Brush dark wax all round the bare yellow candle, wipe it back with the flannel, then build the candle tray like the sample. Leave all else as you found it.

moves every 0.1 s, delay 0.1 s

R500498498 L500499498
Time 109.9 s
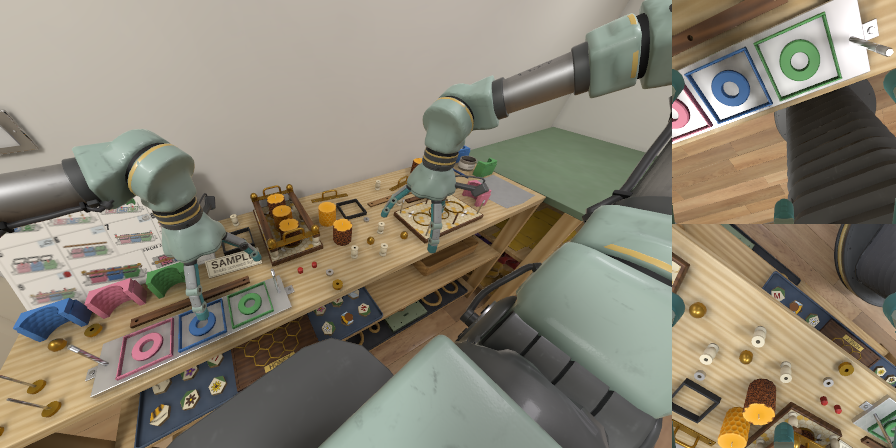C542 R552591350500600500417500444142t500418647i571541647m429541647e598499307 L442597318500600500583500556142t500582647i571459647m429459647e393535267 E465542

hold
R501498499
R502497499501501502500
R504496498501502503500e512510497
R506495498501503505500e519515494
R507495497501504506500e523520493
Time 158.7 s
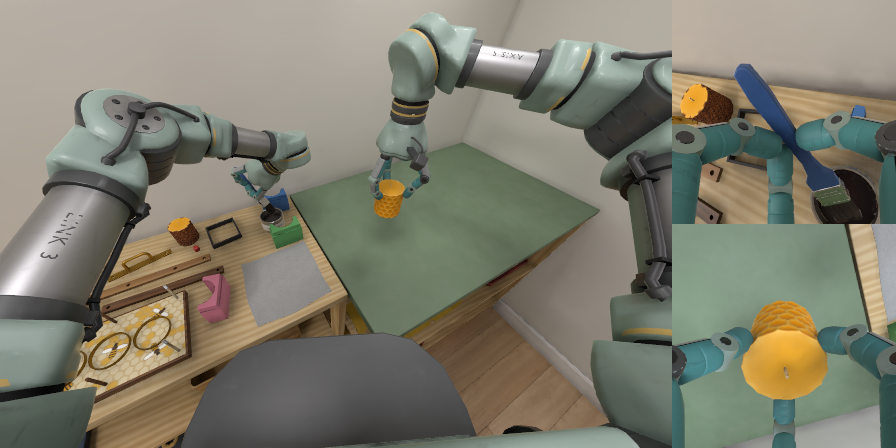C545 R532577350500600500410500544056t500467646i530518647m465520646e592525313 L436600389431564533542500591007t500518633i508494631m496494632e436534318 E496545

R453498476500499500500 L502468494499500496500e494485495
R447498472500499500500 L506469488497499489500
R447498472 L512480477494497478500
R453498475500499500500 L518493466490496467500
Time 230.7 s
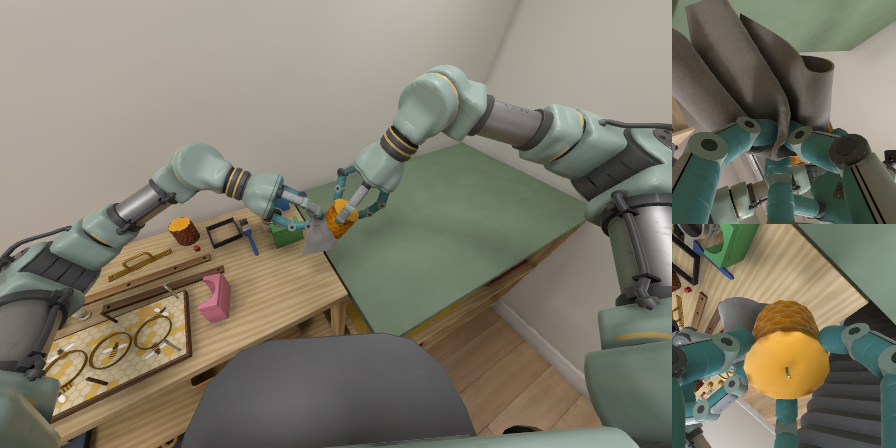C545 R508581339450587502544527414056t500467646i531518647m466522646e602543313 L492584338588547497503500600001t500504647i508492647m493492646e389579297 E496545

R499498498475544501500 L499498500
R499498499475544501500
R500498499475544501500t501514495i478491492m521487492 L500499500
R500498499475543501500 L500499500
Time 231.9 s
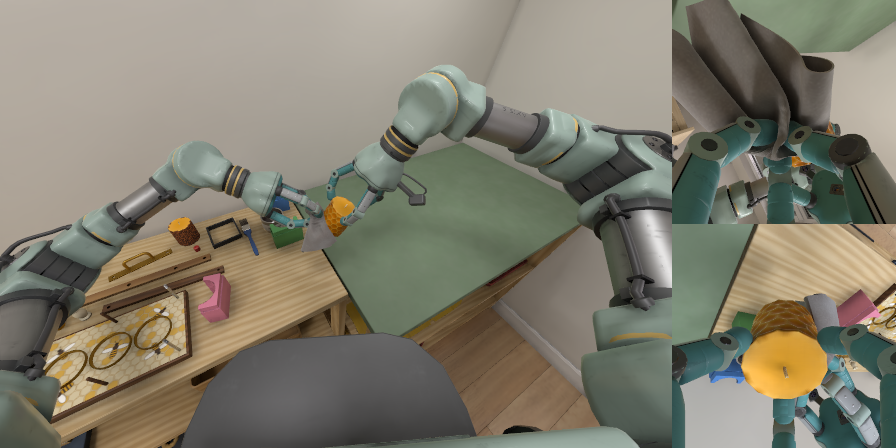C545 R508581339451587502419454464056t500466646i530518646m465520646e601546314 L491584340588547497503500600001t500504647i508492647m493492646e389579297 E496545

R500498499475544501500
R500498499475544501500 L502500500
R500498498476542501500
R500499498483530501500 L497497499
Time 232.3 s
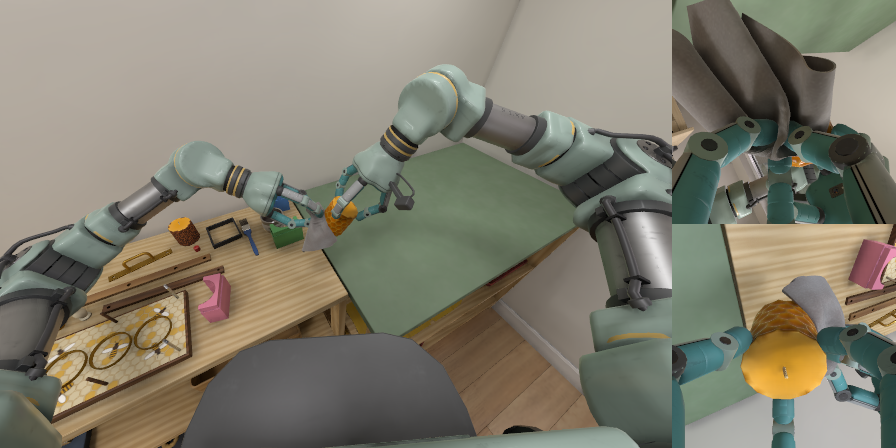C545 R508581339450587502415451520056t500466646i529518646m465520646e601547314 L491585340588547497503500600001t500504647i508492647m493492646e389579298 E496545

L490493499
L481486499
L475481499
R500498499 L473480499
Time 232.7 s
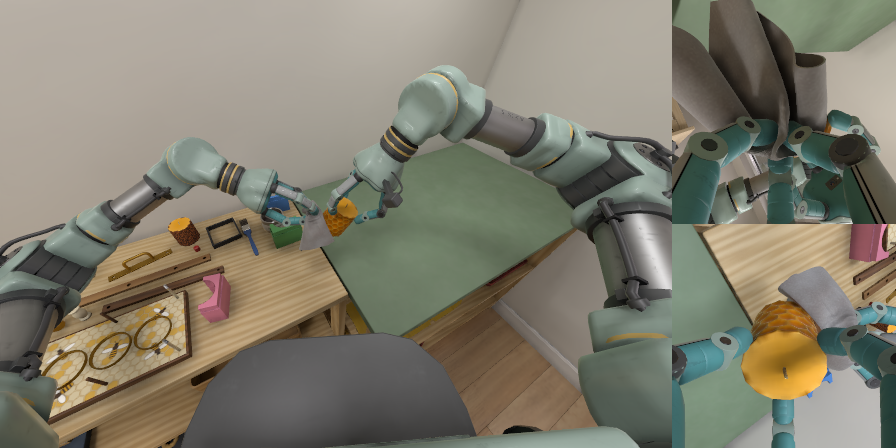C545 R508581339450587502422454542056t500466646i529518646m465520646e601548314 L486582341588547497503500600001t500504647i508492647m493492646e387577296 E496545

L475481499
L483486499
L491492499
Rt501515495i479489491m522490493
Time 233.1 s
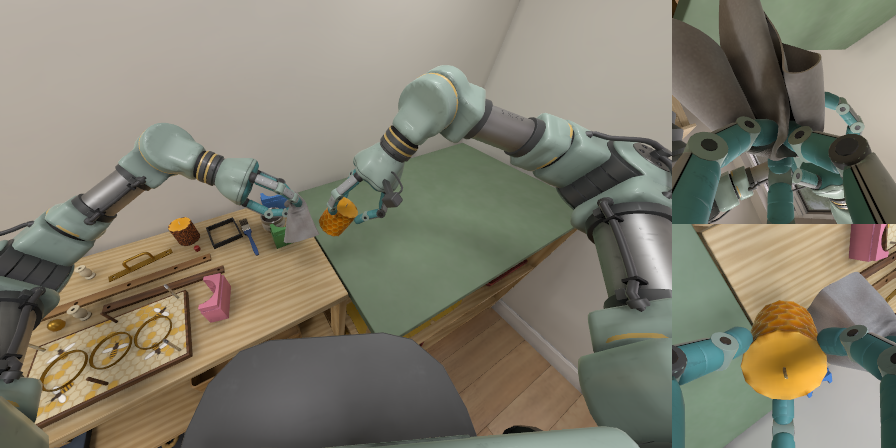C545 R508581339450587502422454542056t500466646i529518646m465520646e601548315 L480577341588547497503500600001t500504647i508492647m493492646e384575294 E496545

hold
hold
hold
hold
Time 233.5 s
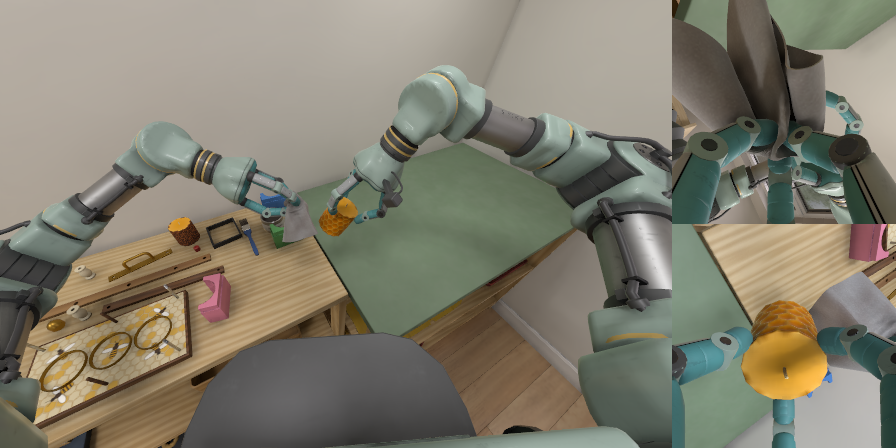C545 R508581339450587502422454542056t500466646i529518646m465520646e601548315 L480577341588547497503500600001t500504647i508492647m493492646e383574294 E496545

hold
hold
hold
hold
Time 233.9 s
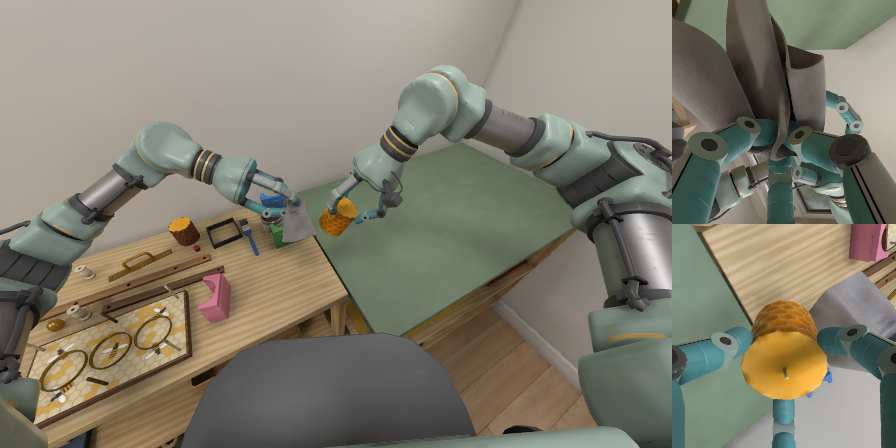C545 R508581339450587502422454542056t500466646i529518646m465520646e601548315 L480577341588547497503500600001t500504647i508492647m493492646e383574294 E496545

hold
hold
R506498504500500497500 L500501498496498503500
R514499511500500494500 L498504498492495506500
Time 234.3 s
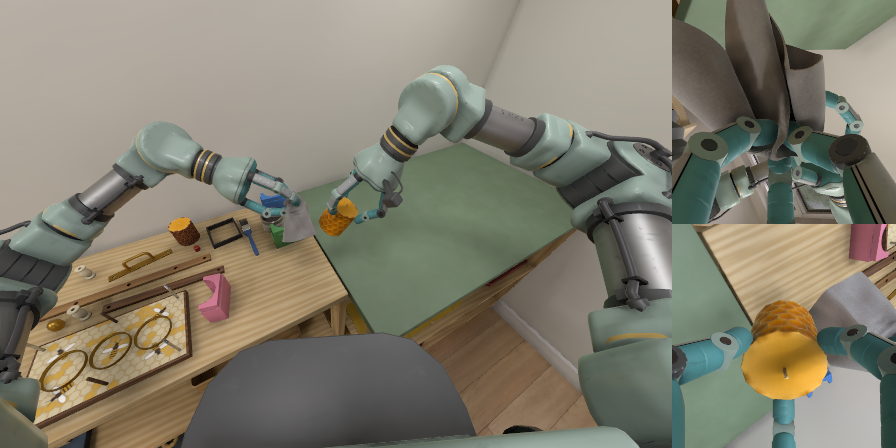C545 R508581339451587502421455542056t500466646i529518646m465520646e601548315 L480577341588548497503501600001t500504647i508492647m493492646e383574294 E496545

R525499523500500488500 L496509497486491512500
R536501533500500482500 L494513497481487517500
R546501543500500477500 L493518496476481522500
R552501548500501474500 L492521496473477525500
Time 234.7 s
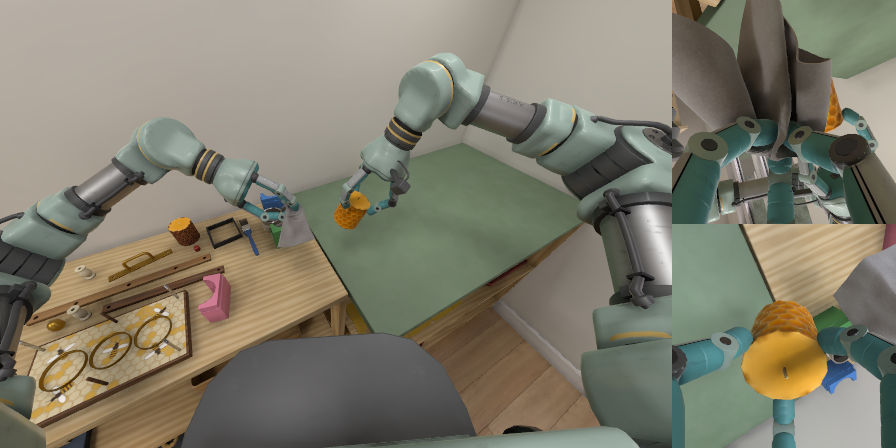C545 R517582347463593501416466542056t500466646i529518646m465520646e600543315 L478581340581559498491516598001t500504647i508492647m493492646e383571295 E496545

R552501548500501474500 L491523496473472526500
R547500543500500476500 L491524496474470527500
R537500533500500481500t501515495i480489492 L490524496476467528500
R527499523500500487500 L490524496478465528500
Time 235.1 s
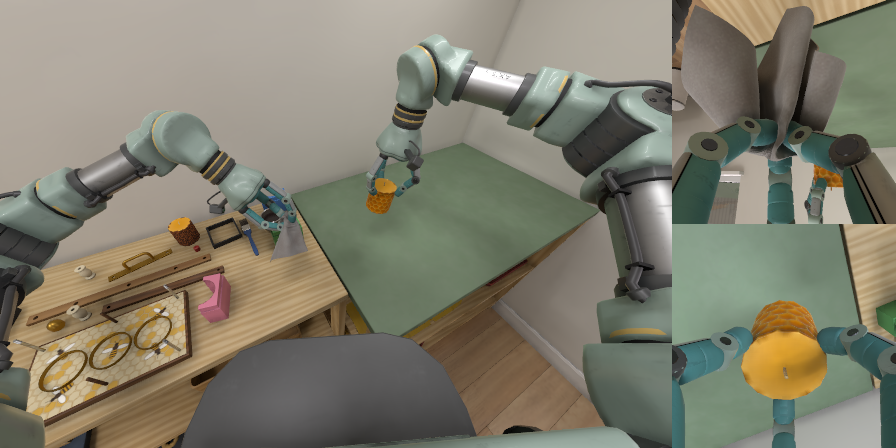C545 R534583363491600500410492543056t500466646i529518646m465520646e593533315 L475590339560580498455536581001t500504647i508492647m493492646e385562298 E496545

R516499513501500492500 L491524495482464528500
L491524495485462528500
L491524495488461527500
R501498499 L491524496490461527500
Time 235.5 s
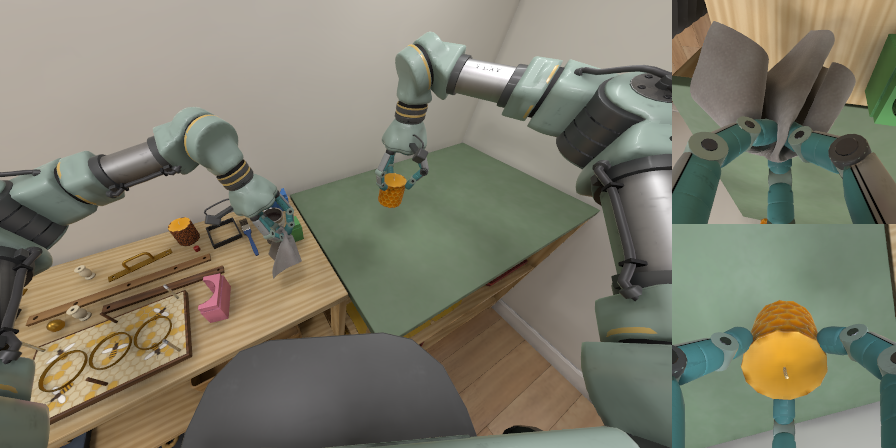C545 R540583367500600500409500542056t500466646i530518646m465520646e589529316 L470599338532595499416529547001t500504647i508492646m493492646e391555303 E496545

L492522496494464525500
L493520497496468522500
L495519497499477515500
L497518498500486509500i466523466
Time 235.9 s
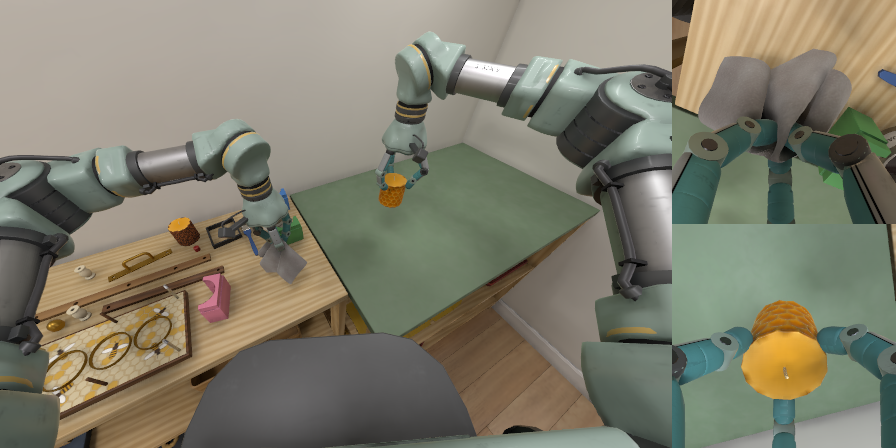C545 R540583367500600500409500542056t500466646i530518646m465520646e589529316 L467607338505600500400505508001t500504647i508492646m493492646e399551308 E496545

L499513498
L499506498
hold
hold
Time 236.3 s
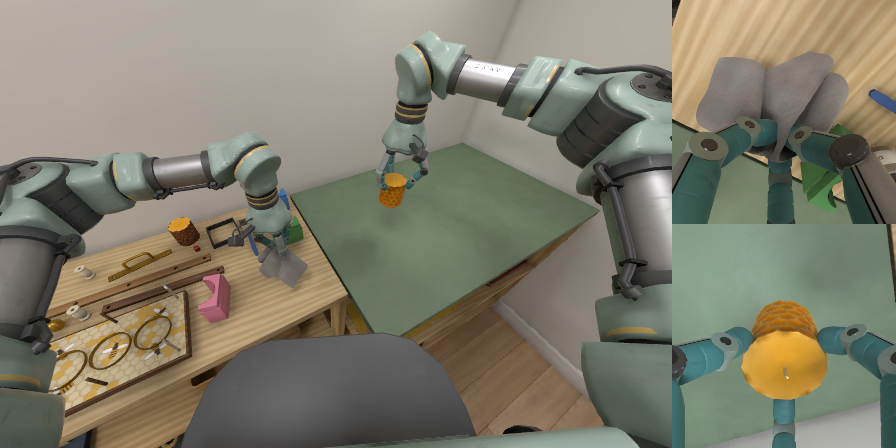C545 R540583367500600500409500542056t500466646i530518646m465520646e589529316 L466611337500600500400500499001t500504647i508492646m493492646e401552310 E496545

hold
hold
L500507499
L500516499500499500500
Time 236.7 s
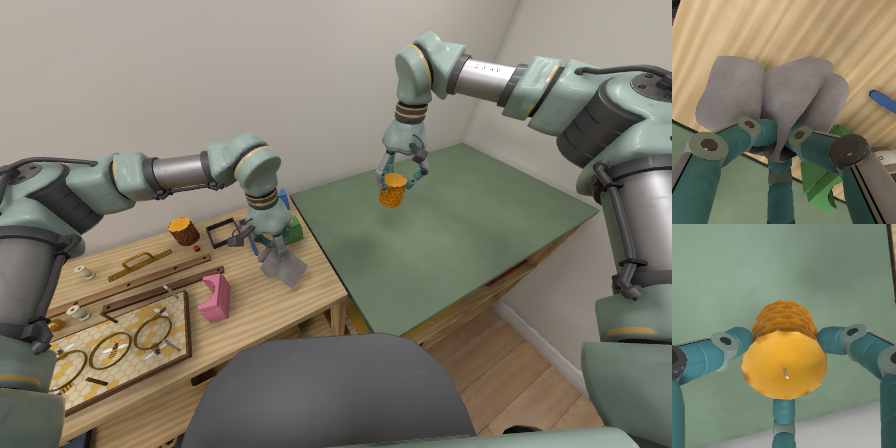C545 R540583367500600500409500542056t500466646i530518646m465520646e589529316 L466611337500600500400500500001t500504647i508492646m493492646e401552310 E496545

L500530498
L500540499
L500546499500500500500
L500545499
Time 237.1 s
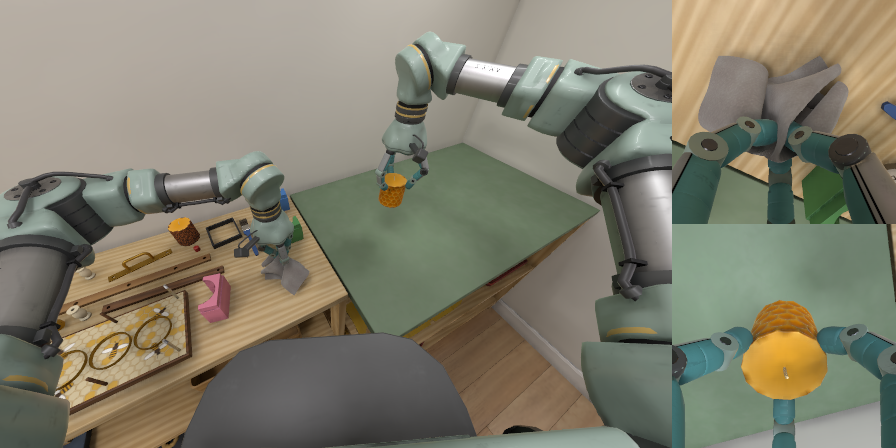C545 R540583367500600500409500542056t500466646i530518646m465520646e589529316 L466622337500600500400500499001t500504647i508492646m493492646e401558310 E496545

L500537498
L500527498
L500515498
hold
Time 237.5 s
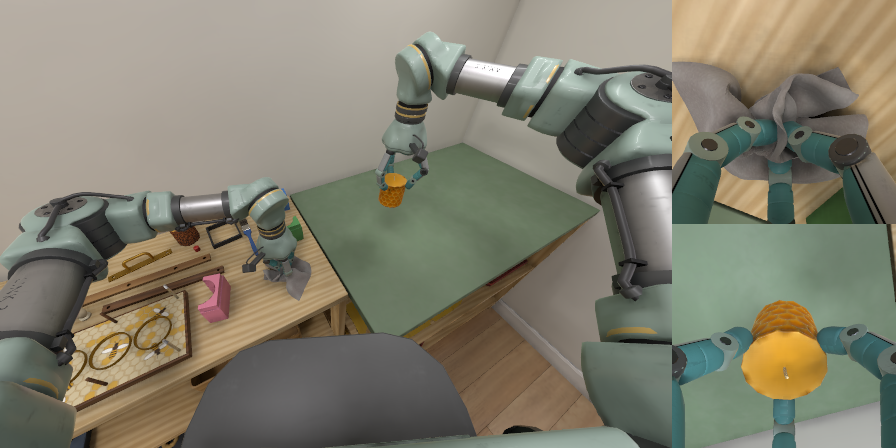C545 R540583367500600500409500542056t500466646i530518646m465520646e589529316 L466634337500600500400500499001t500504647i508492646m493492646e402567309 E496545

hold
hold
Lt500470477i466522467m533523468
Lt500484487i478515480m521516481
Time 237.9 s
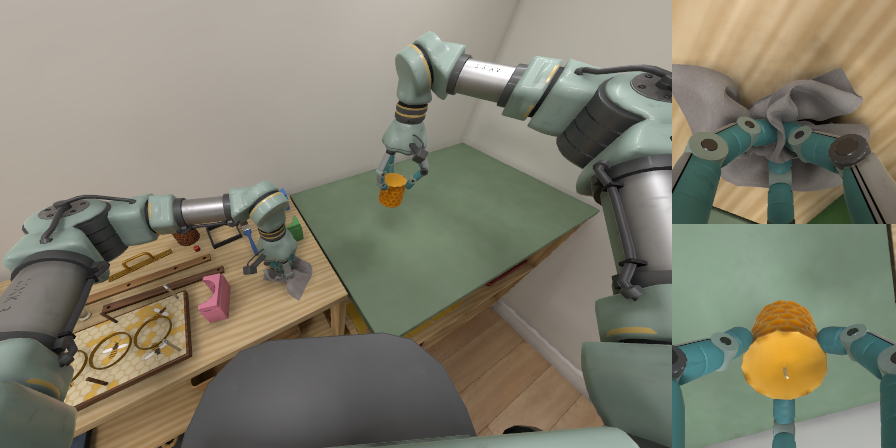C545 R540583367500600500409500543056t500466646i530518646m465520646e589529316 L466635337500600500400500499001t500504647i508492646m493492646e402567309 E496545

Lt500514498i506500496m494500497
Lt500532501i527487501m473488501
Lt500538501i531483502m468484502
Lt500535500i525486502m475486502
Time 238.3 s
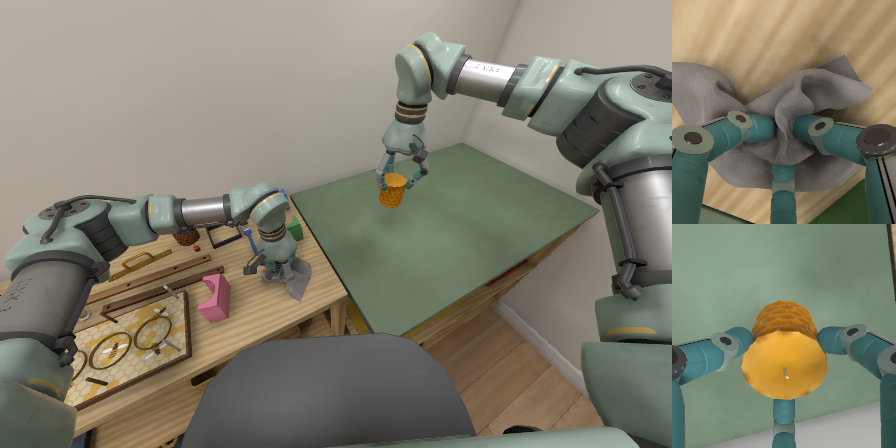C545 R540583367500600500409500542056t500466646i530518646m465520646e589529316 L466635337500600500400500499046t500530646i527484647m473485646e402568309 E496545

Lt500524498i511494500m489494500
Lt500515498i503498500
Lt500504500i496502500m504502500
Lt500482499i481511495m519511495
